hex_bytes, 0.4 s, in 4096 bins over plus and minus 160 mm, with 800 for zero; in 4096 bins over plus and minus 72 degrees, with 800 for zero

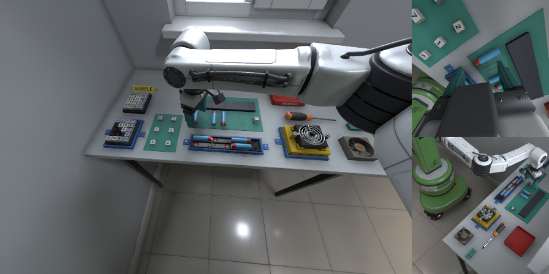R -34 391 331, 0 100 0, 44 0 90, 75. Base. Camera 436, 0 85 52, 100 0 0

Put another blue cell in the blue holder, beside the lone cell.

8A88D48608067FF5FD32E800800800
